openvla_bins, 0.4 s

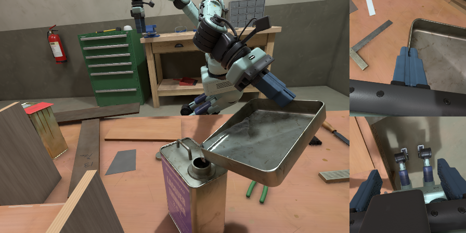R -204 -527 1154, 8 89 45, 9 -46 88, 94. L 232 -38 395, 66 70 -26, -73 52 -45, 2. Camera 520, -8 -89 -45

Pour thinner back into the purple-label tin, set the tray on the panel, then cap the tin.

128 128 128 128 128 128 255 128 127 128 128 129 126 0
